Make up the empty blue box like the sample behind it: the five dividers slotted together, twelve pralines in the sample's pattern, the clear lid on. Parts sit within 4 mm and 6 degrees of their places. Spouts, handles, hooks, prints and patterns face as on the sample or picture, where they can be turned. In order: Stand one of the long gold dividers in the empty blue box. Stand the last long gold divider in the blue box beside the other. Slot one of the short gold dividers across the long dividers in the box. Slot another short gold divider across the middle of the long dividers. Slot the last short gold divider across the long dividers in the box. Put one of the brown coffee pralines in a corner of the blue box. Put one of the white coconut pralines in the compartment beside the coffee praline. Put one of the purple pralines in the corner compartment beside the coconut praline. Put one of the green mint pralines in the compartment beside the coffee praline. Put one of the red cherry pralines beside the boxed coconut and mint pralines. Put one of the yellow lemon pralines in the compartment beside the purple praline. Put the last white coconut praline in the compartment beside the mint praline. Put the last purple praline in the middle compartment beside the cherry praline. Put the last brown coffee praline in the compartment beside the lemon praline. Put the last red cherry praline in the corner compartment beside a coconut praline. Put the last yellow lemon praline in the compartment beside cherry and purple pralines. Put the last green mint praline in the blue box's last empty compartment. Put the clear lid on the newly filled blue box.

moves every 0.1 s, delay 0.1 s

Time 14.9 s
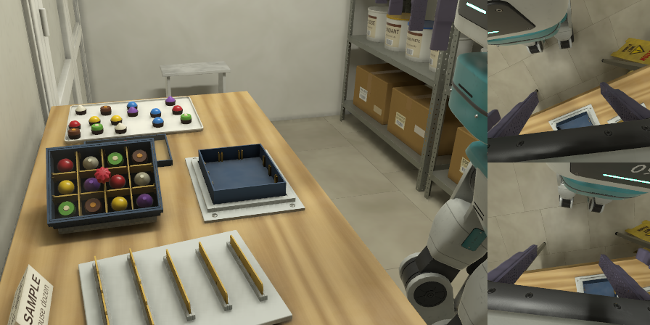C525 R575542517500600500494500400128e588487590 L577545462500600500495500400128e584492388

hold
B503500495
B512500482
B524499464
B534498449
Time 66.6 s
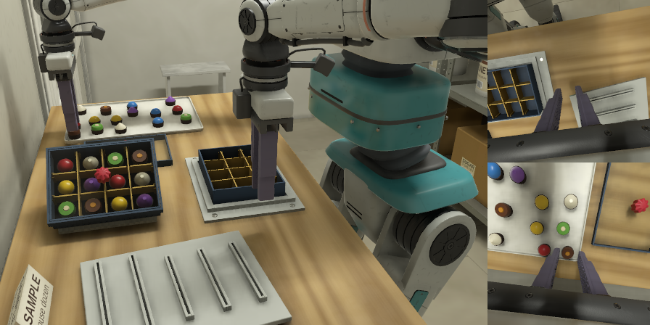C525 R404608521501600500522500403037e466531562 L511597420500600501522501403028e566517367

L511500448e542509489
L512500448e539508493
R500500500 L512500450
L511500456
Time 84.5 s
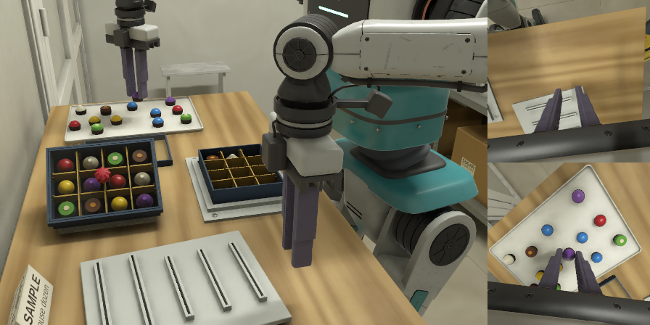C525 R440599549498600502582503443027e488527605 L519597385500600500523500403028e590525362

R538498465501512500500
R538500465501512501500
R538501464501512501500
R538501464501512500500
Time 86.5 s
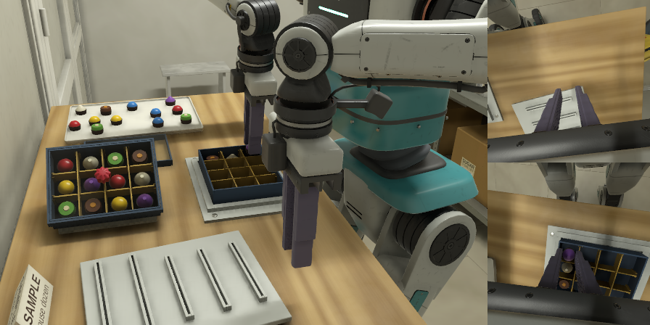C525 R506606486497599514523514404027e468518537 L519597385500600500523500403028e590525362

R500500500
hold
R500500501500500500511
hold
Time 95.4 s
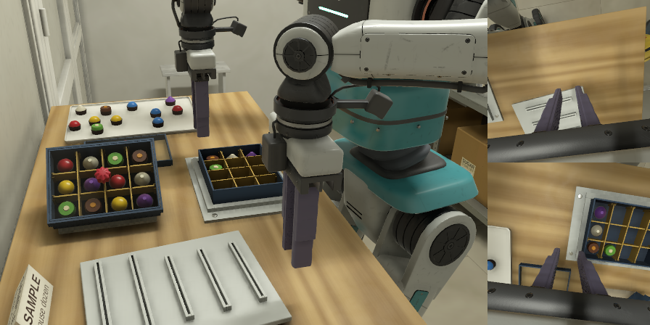C525 R478600500500600499522499403037e471518574 L519597385500600500523500403028e590525362

R484500549
R484500549
R484500548e526506545
R484500548
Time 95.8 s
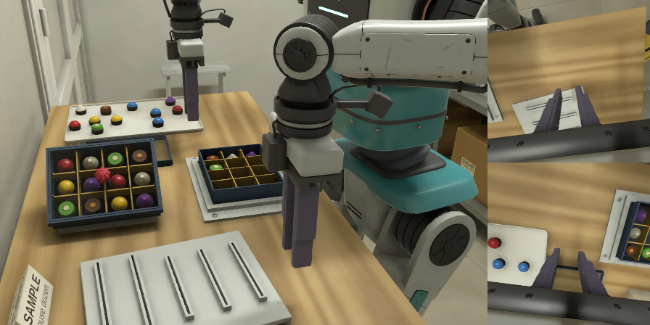C525 R472600522500600499522499403037e481522596 L519597385500600500523500403028e590525362

R484500549
R484500549
R484500549
R484503547
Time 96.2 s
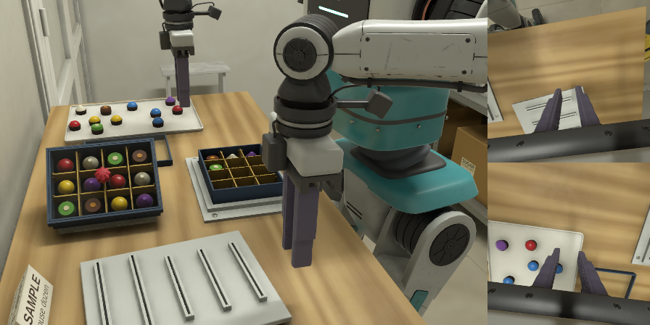C525 R465600543500600499522499403037e496528612 L519597385500600500523500403028e590525362

R484507546
R487513538
R492518525
R496517512
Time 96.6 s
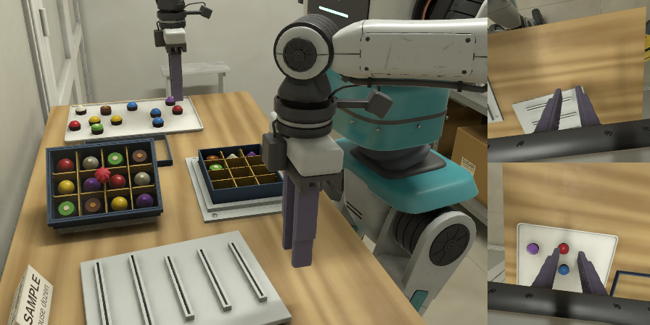C525 R460604559500600499522499403037e504532619 L519597385500600500523500403028e590525362

R498508504
hold
hold
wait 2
R501505499
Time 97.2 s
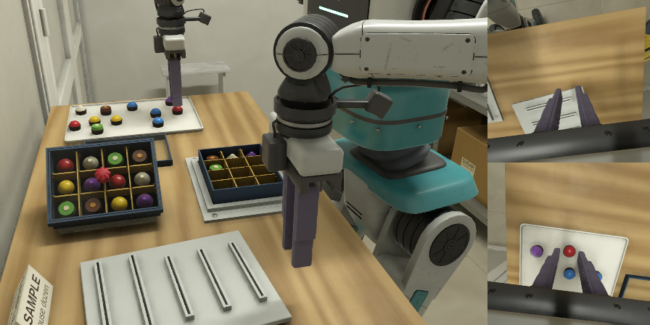C525 R459607561500600500522500403037e506533619 L519597385500600500523500403028e590525362

R501509499
R501511500
R500510500
R500506500
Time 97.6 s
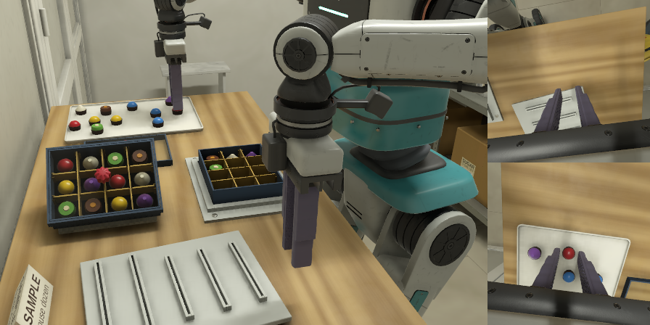C525 R459611560500600500522500403037e505533619 L519597385500600500523500403028e590525362

hold
hold
R500500500500500500497
R500500500500500500496
hold
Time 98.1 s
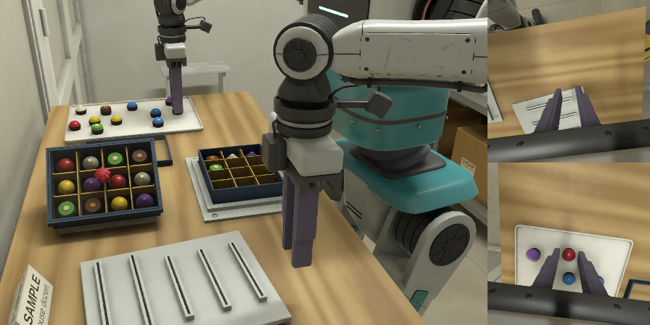C525 R459612560500600500522500403037e505533619 L519597385500600500523500403028e590525362

hold
R500500500500500500497
hold
R500500500500500500497
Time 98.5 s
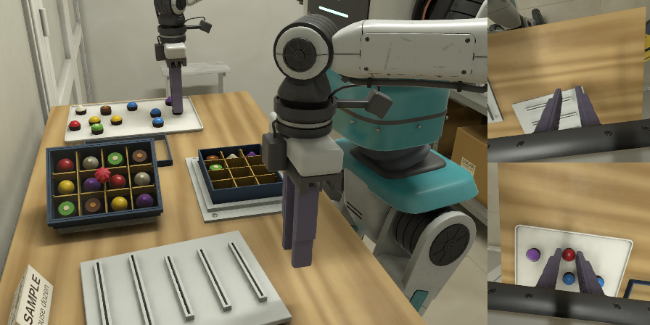C525 R459612560500600500522500403030e505533619 L519597385500600500523500403028e590525362

hold
R500500500500500500497
hold
R500497499
R501486498
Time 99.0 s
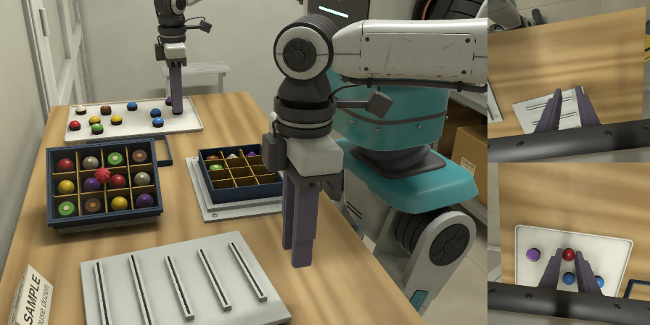C525 R459612560500600500522500403026e505533619 L519597385500600500523500403028e590525362

R503474494
R507471485
R512475473
R517484462e478484484
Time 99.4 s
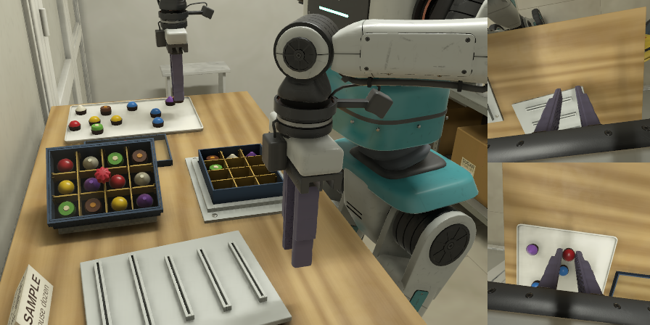C525 R462600554500600500522500403026e502531617 L519597385500600500523500403028e590525362

R520491455e472481479
R522496453e468485472
R523500452e467486468
R522500451
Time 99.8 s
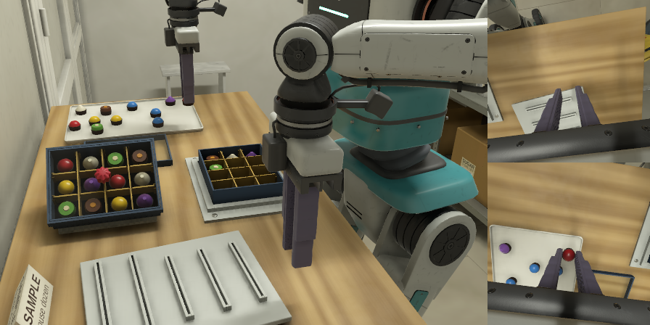C525 R471598536500600501522501403026e492525610 L519597385500600500523500403028e590525362

R522500451
R523500451
R523500452
R522500452e478487447
